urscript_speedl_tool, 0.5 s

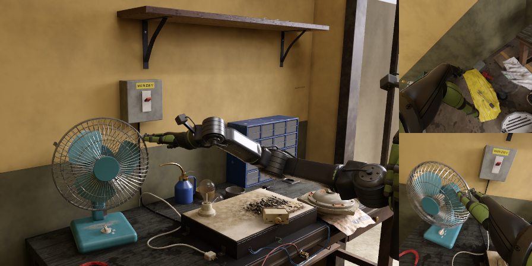R -134 310 1134, -62 78 -1, -43 -33 84, 47, tips 69 88 87, 34 143 97, 6 157 97, -23 148 93, -49 123 83. L 365 212 629, 0 100 0, 76 0 65, 96, tips 15 12 123, 21 -106 124, 4 -106 125, -13 -107 122, -28 -104 102. Camera 1359, 0 19 98, 100 0 0

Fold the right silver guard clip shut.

speedl(in_tool([0.006, 0.012, 0.024, 0.00, 0.00, 0.00]), a=5) # right
rq_move(123) # right
set_thumb([0.000, 0.000, 0.000]) # right
set_index([0.001, 0.007, -0.010]) # right
set_middle([0.000, 0.000, 0.000]) # right
set_ring([0.000, 0.000, 0.000]) # right
set_little([0.000, 0.000, 0.000]) # right
speedl(in_tool([0.000, 0.001, 0.000, 0.00, 0.00, 0.00]), a=5) # left
rq_move(0) # left
set_thumb([0.000, 0.000, 0.000]) # left
set_index([0.000, 0.000, 0.000]) # left
set_middle([0.000, 0.000, 0.000]) # left
set_ring([0.000, 0.000, 0.000]) # left
set_little([0.000, 0.000, 0.000]) # left
